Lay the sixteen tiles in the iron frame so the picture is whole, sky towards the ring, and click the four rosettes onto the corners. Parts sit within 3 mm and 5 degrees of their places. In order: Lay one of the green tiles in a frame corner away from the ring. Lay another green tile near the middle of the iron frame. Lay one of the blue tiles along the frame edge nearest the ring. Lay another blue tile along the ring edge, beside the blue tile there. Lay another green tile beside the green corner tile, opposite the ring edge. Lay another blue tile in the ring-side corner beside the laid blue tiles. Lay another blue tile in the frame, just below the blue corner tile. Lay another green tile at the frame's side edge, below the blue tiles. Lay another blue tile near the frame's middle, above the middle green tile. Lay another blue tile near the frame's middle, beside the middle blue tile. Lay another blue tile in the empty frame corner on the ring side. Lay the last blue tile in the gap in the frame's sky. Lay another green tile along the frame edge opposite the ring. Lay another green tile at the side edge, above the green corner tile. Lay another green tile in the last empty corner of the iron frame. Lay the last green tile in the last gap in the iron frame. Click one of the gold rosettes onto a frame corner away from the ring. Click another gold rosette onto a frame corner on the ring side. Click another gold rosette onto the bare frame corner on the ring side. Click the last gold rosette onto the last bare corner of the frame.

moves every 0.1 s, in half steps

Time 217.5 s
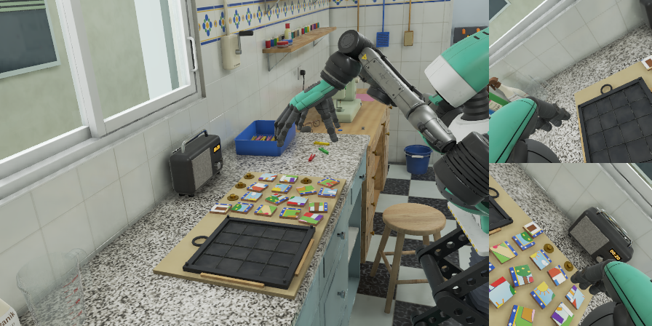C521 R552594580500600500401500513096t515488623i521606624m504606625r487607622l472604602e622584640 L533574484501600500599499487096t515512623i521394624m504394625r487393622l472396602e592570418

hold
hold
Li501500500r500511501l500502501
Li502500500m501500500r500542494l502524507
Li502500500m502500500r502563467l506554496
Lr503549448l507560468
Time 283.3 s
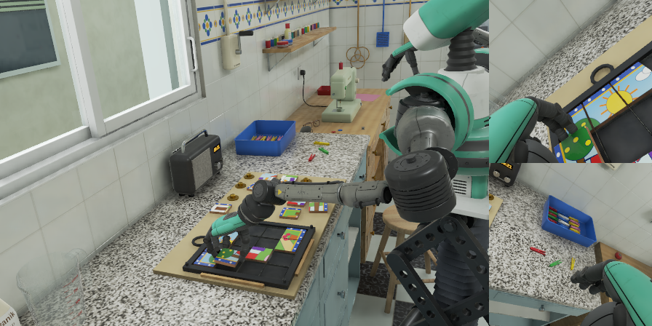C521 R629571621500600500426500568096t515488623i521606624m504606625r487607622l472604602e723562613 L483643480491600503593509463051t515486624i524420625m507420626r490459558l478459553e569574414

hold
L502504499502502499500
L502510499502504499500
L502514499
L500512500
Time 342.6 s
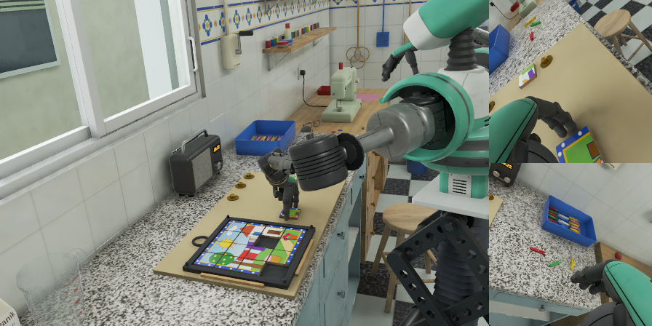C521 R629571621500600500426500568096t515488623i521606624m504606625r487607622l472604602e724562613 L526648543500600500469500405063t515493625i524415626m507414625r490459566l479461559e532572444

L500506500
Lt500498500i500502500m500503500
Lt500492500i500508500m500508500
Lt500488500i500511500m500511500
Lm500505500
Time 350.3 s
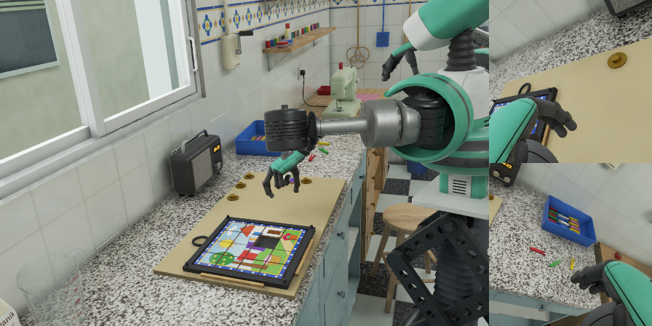C521 R629571621500600500426500568096t515488623i521606624m504606625r487607622l472604602e723563613 L523638558501600499598499517064t515493625i524414626m507414625r490460566l479461560e521567482

L519498630502542499500
L519500630502542499500e513498590
L517500631503544500500e518496588
L517500631503542500500e523500584
L517512619503538500500e525510574
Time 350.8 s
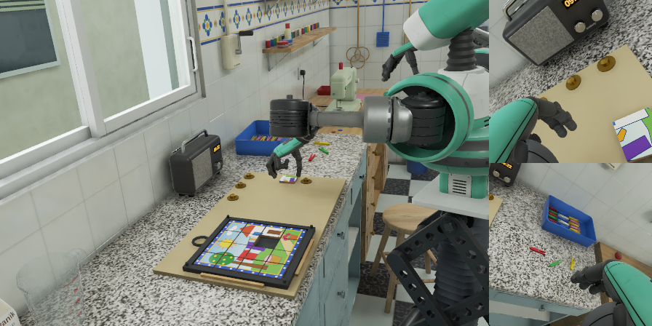C521 R629571621500600500426500568096t515488623i521606624m504606625r487607622l472604602e723562613 L528638592501600499598498480064t515493625i524414626m507414625r490460566l479461560e525567506

L515522602503534500500
L509524574501526502500
L503518548501516502500
L499510523503508500500
hold
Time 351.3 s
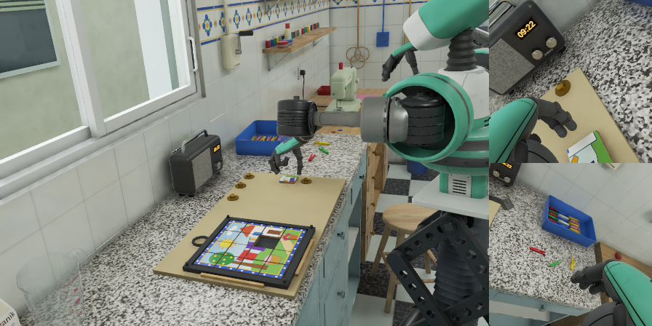C521 R629571621500600500426500568096t515488623i521606624m504606625r487607622l472604602e723562613 L530643606501600499593499464064t515493625i524414626m507414625r490460566l479461560e530571518

L499500498
hold
L500502500
L497512500
L495522497
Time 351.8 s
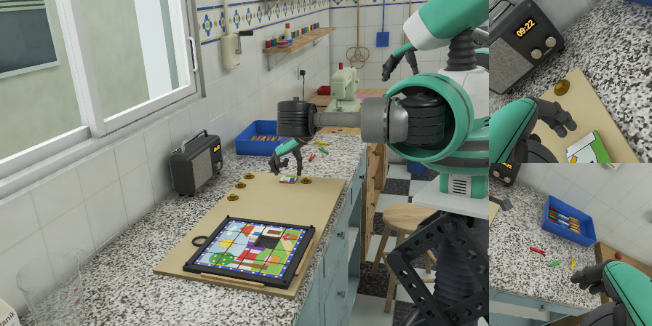C521 R629571621500600500426500568096t515488623i521606624m504606625r487607622l472604602e723562613 L530645606501600500593499464064t515493625i524414626m507414625r490460566l479461560e530571518

L495526497
L497524497500500503500
L500520500
L500512500500500500500
L500504500
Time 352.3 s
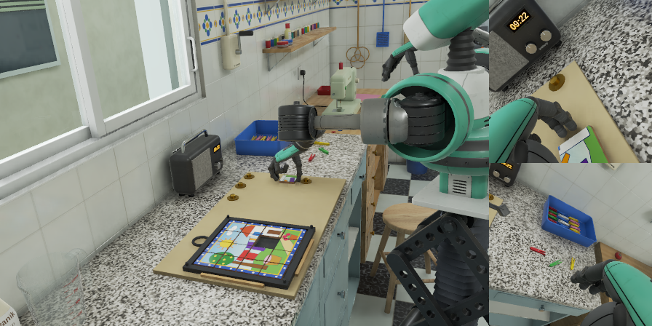C521 R629571621500600500426500568096t515488623i521606624m504606625r487607622l472604602e723562613 L529649606500600500593500464064t515493625i524414626m507414625r490460566l479461560e530574518

Lt500498500i499502500m500503500
L503502497t500496500i499504500m500505500
L506502498t500493500i500507500m499508500
Lt500489500i500510500m499511500
Lt500496500i500501500m500502500r500500499l500500499
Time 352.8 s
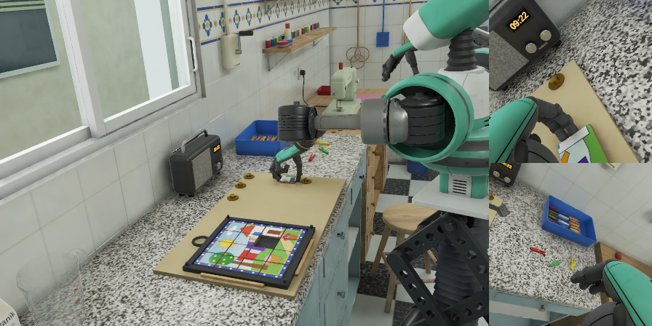C521 R629571621500600500426500568096t515488623i521606624m504606625r487607622l472604602e723562613 L530649605500600500593500464052t515488625i524421626m506421625r490460566l479461560e530574518

Lt501493499i500502499m500501499r500500497l500500497
L500500500
L499492498t501492499i500504499m500503499r500500497l501500497e500490503
L497480497m500504500r500500497
L494466484501508502500r500500497l500500498
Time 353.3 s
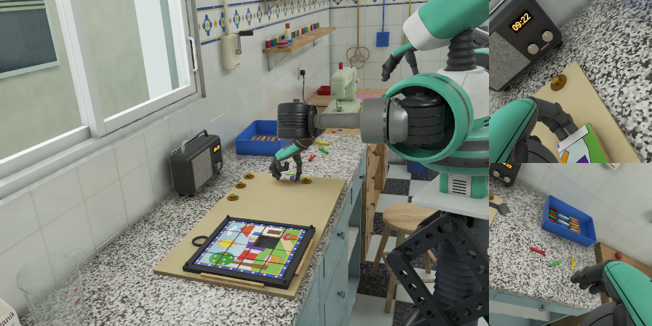C521 R629571621500600500426500568096t515488623i521606624m504606625r487607622l472604602e723563613 L530647605500600500593499464051t515487624i524420625m506420625r490460561l479460555e530573518

L492458464500516500500
L483454432500530500500i499504500r500499498l500499498
L476458404500542500500e460464373
L468474379500552500500e466470338
L466490365499558498500t500493500r500499498l500499499e485484319
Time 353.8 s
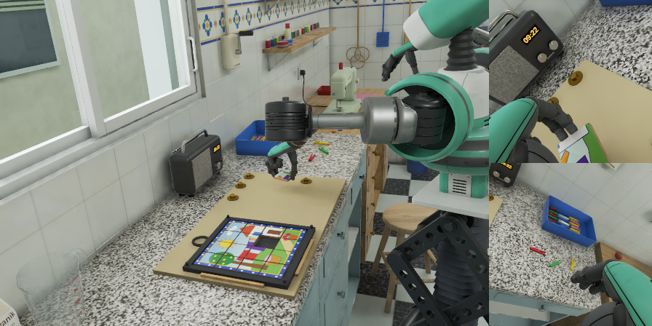C521 R629571621500600500426500568096t515488623i521606624m504606625r487607622l472604602e723562613 L524638583500600500576500435051t515487624i523420625m506421625r490459559l479459553e521565492

L467500356499562498500e508496309
L468498358499562498500
L469500365499560498500
L471502373500556500500
L471500382500552500500
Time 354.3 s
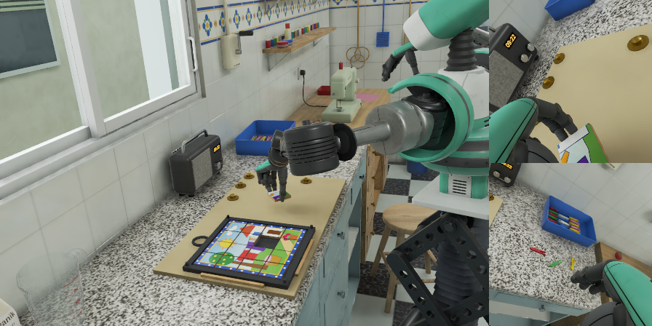C521 R629571621500600500426500568096t515488623i521606624m504606625r487607622l472604602e723563613 L516638549500600500533500406051t515487625i523421625m506421625r490459558l478459553e530566448

L471500385499550498500
L471500385499552498500
L468502379499554498500
L468502373499556498500
L470512378500554497500e540514467
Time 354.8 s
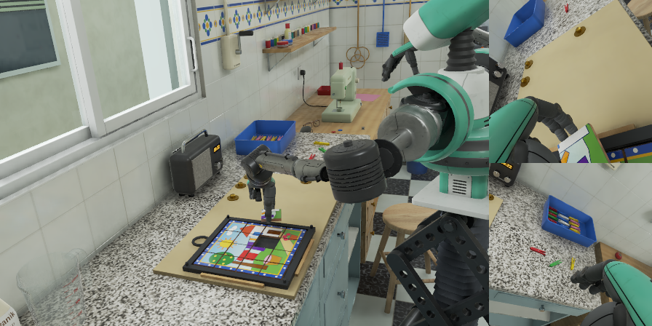C521 R629571621500600500426500568096t515488623i521606624m504606625r487607622l472604602e723563613 L509638519500600500487500401051t515487625i523421625m506421625r490459558l478459553e546571428

L473524388500550497500e525514480
L478528415499540498500
L485524441499526498500
L492514470499514498500
hold
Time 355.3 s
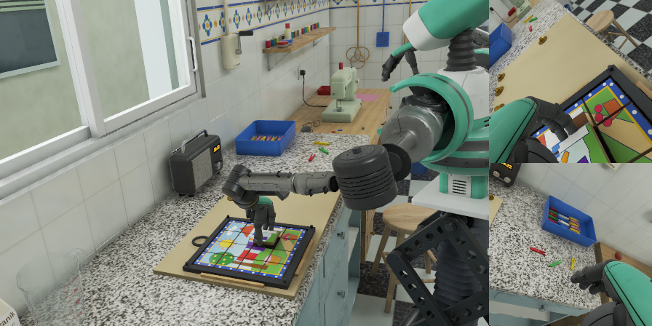C521 R629571621500600500426500568096t515488623i521606624m504606625r487607622l472604602e723563613 L505643502501600501463501407051t515487625i523421625m506421625r490459558l478459553e550573425

hold
hold
L502502499497500500500t499493499i500504500r499499500
L504506499497502500500
L504508499497502500500
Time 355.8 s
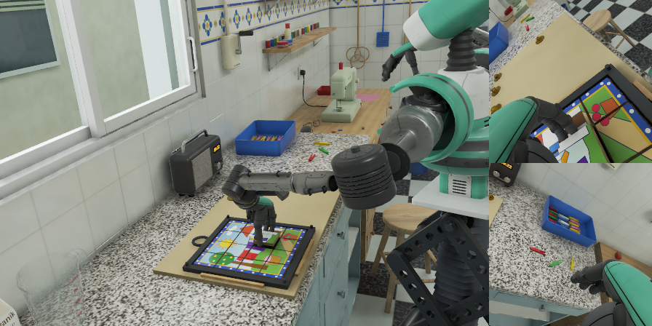C521 R629571621500600500426500568096t515488623i521606624m504606625r487607622l472604602e723563613 L505644502501600499462500407051t514487624i524421625m506421625r490458558l478459553e549573425

L503508500
L500506500
L500504500
hold
Lt501494500i500502500
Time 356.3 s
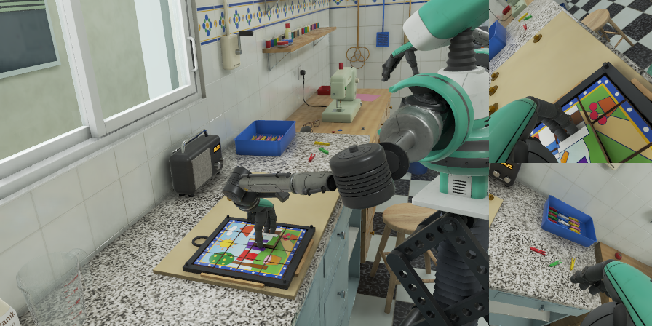C521 R629571621500600500426500568096t515488623i521606624m504606625r487607622l472604602e723563613 L505646502501600499462499407051t514487624i524421625m506421625r490458558l478459553e549573425

Lt500498500i500501500m500501500
Lt500501500i500499500m500499500
Lt500501500i500499500m500498500
Lt500502500i500498500m500498500
Lt500503500i500496500m500497500r500500501l500500501
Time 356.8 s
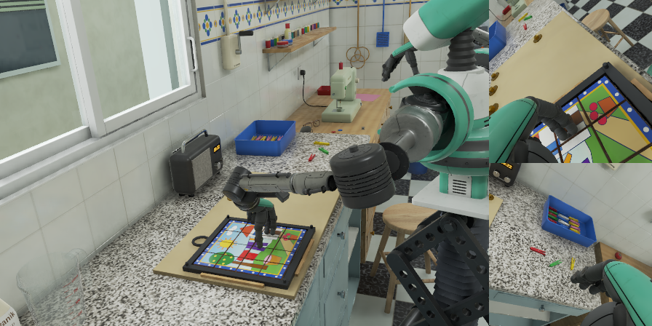C521 R629571621500600500426500568096t515488623i521606624m504606625r487607622l472604602e723563613 L506646502501600499462499407055t514489624i524420625m506419625r490458558l478459553e549573425

Lt501504500i500495500m500495500r500502503l500500502
Li500496500m500496500r501503504l501502505
Lr501502504l501502504
Lr500500502l500501502
L500498500r500500502l500500502
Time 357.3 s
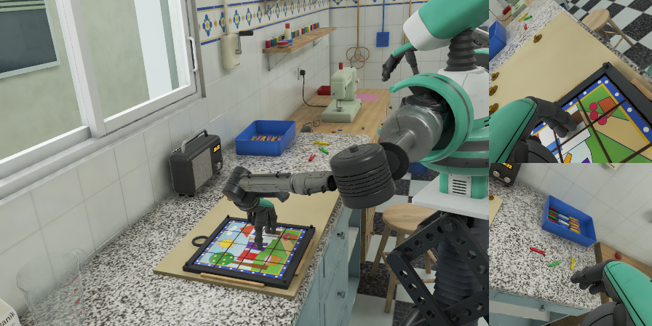C521 R629571621500600500426500568096t515488623i521606624m504606625r487607622l472604602e723563613 L506646502501600499462499407063t515493624i524414625m506414625r490460563l478460557e549573425

L500490500r500500502
L499480498r500500502
L491468489500496500500
L479458479500492500500r500499501l500501501
L460454461500484500500r500499501
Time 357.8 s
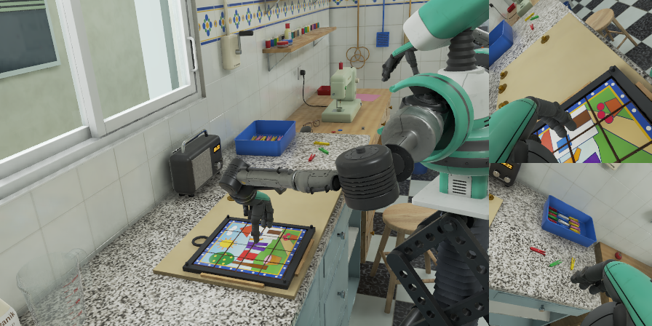C521 R629571621500600500426500568096t515488623i521606624m504606625r487607622l472604602e723563613 L503638499501600499466499406064t515493624i524414625m506414625r490460565l478461559e550573424

L445452444500478500500
L431452430500474500500e516508491
L424450423498470501500e509510495
L427452426498472501500
L436458434498474501500
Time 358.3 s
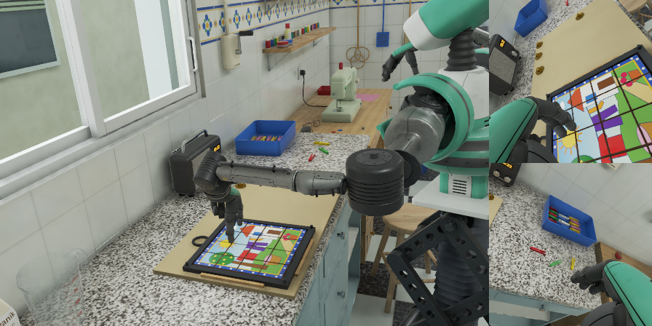C521 R629571621500600500426500568096t515488623i521606624m504606625r487607622l472604602e723562613 L485626481501600499489499401064t515493624i524414625m506414625r490460566l478461560e553574422

L452472452500482500500
L468488470500488500500
L484498485
L493500495498498501500
L500500500
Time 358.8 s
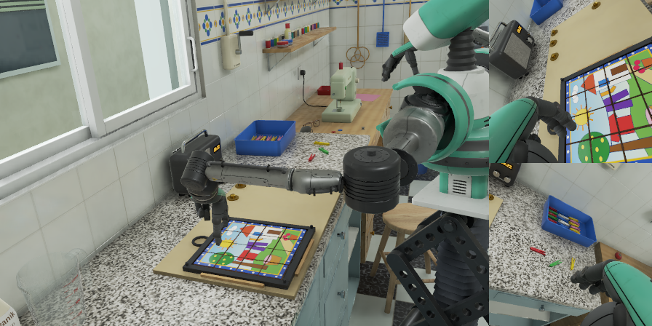C521 R629571621500600500426500568096t515488623i521606624m504606625r487607622l472604602e723562613 L479624476501600499497499400064t515493624i524414625m506414625r490460566l478461560e552573423

hold
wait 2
Li499499500m500501500
Lt500504501i498494501m499512496
Lt500511500i495487500m499533479
Lt500516499i493484498m500538461
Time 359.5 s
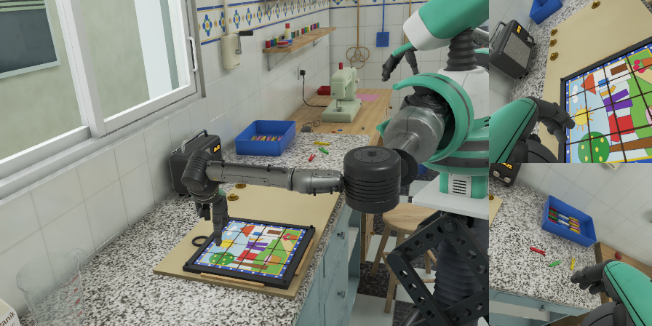C521 R629571621500600500426500568096t515488623i521606624m504606625r487607622l472604602e723562613 L479624476500600499497499400064t515495625i522410626m506423622r490460566l478461560e552573423

Lt501515498i494487497m500525460
Li498493498m501509477
Lt500503499i499498499m501503491
Lm500501494
Li499500500m500500495
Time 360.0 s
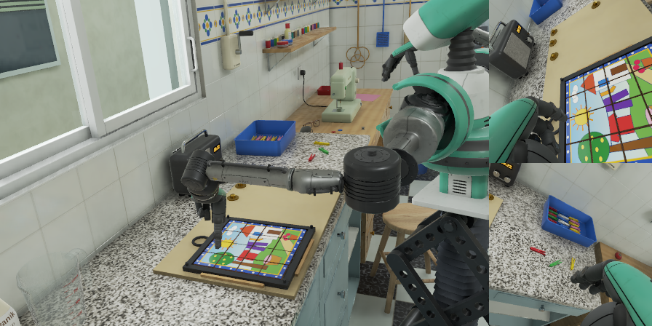C521 R629571621500600500426500568096t515488623i521606624m504606625r487607622l472604602e723562613 L479624476500600499497499400071t515512623i516395623m506457577r490460566l478461560e552573423

hold
hold
hold
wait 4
L508502515500502500500t500491502i500510502
L518506532500504500500t500486502i500515502
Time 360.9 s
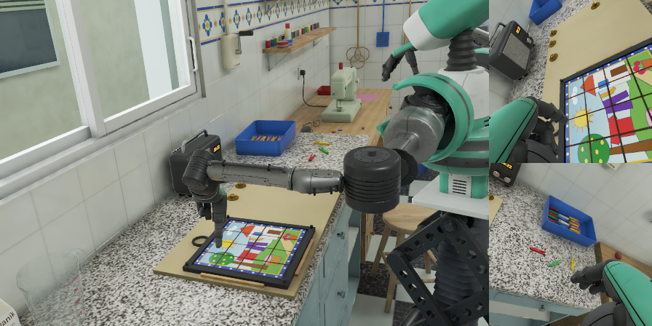C521 R629571621500600500426500568096t515488623i521606624m504606625r487607622l472604602e723562613 L480624478500600499496499400063t515507624i515401625m506457574r490460566l478461560e552573423

L530512559500508500500t500486499i500516495
L542514581500512500500t500489495i500513490
L553518603500518500500t500490488i501511483
L559520616502518499500t501489484i501510488
L563522623502520499500t501490488i501510494
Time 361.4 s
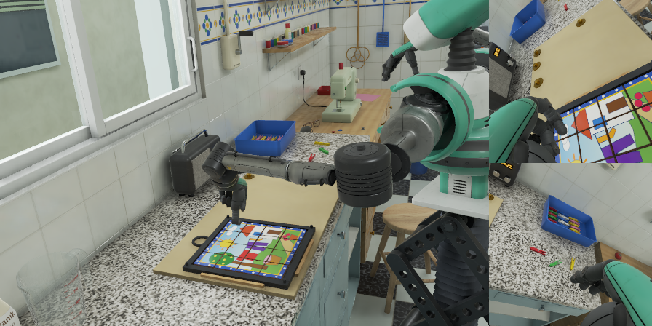C521 R629571621500600500426500568096t515488623i521606624m504606625r487607622l472604602e723562613 L491628498500600499484499401033t516488613i516422609m506457574r490460566l478461560e549572425

L563522623502520499500t501488493i501509499
L563522623500520500500t501490498i501505500
L563522623500518500500t500500499i501503499
L563522623503518500500t499500499i500504498m500500497r500500498l501499498
L565522622503520500500t500500499i500501500m500499500r499500500l501500500e441480576
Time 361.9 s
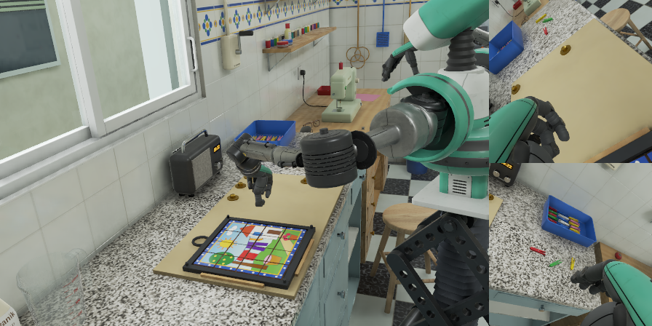C521 R629571621500600500426500568096t515488623i521606624m504606625r487607622l472604602e723562613 L509635532501600499466499406019t516478606i517433607m506457573r490460565l479461559e536568438

L562522622503520500500t500498500m500500501r500500501e442476588
L560520623501518502500t500500501l500500501
L562524622500518500500t500498500i500503499m500500499r500500499l500500499
L563520623502518499500i499500500m500499500r499500500l500499500
L561518624503520500500i500501500m500500499r499500500e469498623
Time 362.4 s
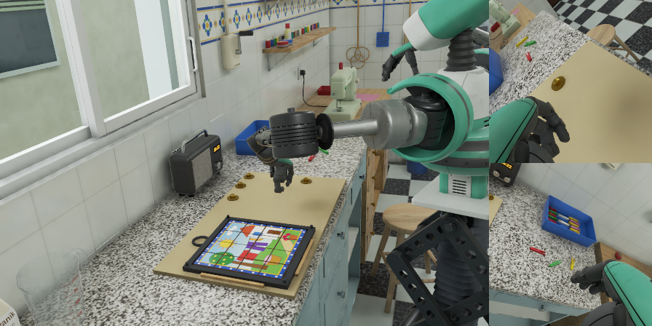C521 R629571621500600500426500568096t515488623i521606624m504606625r487607622l472604602e723563613 L525640563501600498451499413016t516475606i517433607m506456574r490460565l479461559e523564464

L561516624503520500500i500498500m500500501r500500501l500500501e480498629
L561510624501518502500i500499500e492502630
L560506623503518500500e503510625
L555512611503516500500e512518617
L548522597503514500500e519526603
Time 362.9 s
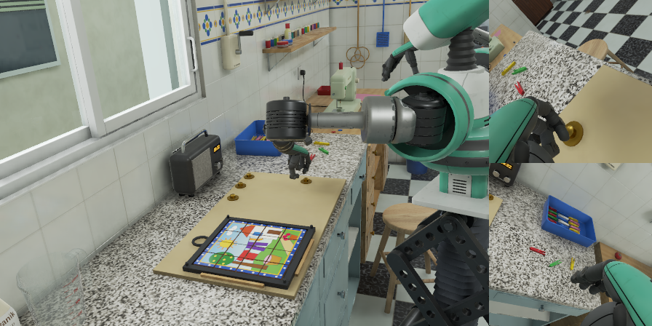C521 R629571621500600500426500568096t515488623i521606624m504606625r487607622l472604602e723562613 L541644593501600498437499422016t517475606i517432607m506456574r490460566l478461560e522566496

L535526570501510502500
L521518548501508502500
L508508525
L502504509
hold
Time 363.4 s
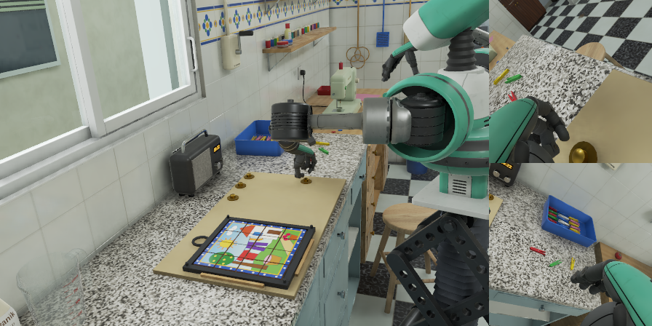C521 R629571621500600500426500568096t515488623i521606624m504606625r487607622l472604602e723563613 L545648602501600499433499425016t517475606i517432607m506456574r490460566l478461560e525570508

hold
L499510498503500500500
L499520498
L499526498
L499522498
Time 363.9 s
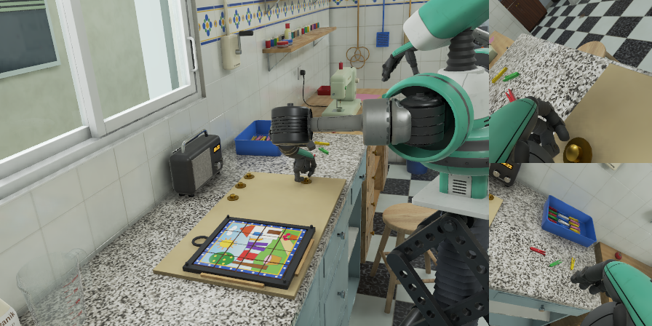C521 R629571621500600500426500568096t515488623i521606624m504606625r487607622l472604602e723563613 L545651602500600500433500425016t517475606i517432607m506456574r490460566l478461560e525573508

L500516500
L500510500t501498500i500502500
Lt501496500i500505500
hold
Lt500497501i500504501
